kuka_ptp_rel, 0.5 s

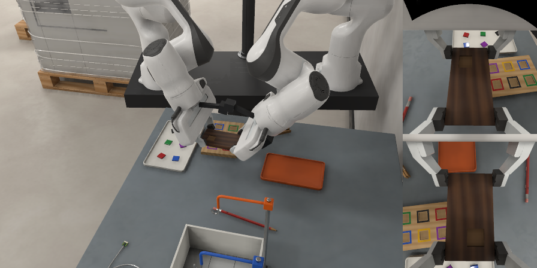R joints -32 28 53 127 2 21 -62, 612 -115 116, 12 43 -89, 97 -26 0, 59. L joints 21 34 7 98 51 52 67, 636 -25 116, -17 -64 -74, -97 26 0, 59. Camera 1472 -15 829, -77 -10 -63, -9 99 -5

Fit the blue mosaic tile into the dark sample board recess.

R: PTP_REL {A1 -3.02, A2 -1.83, A3 1.80, A4 1.56, A5 2.73, A6 0.67, A7 -2.96}
R: GRIP(73.5)
L: PTP_REL {A1 0.02, A2 -0.10, A3 0.01, A4 0.11, A5 0.02, A6 -0.05, A7 -0.01}
L: GRIP(49.6)
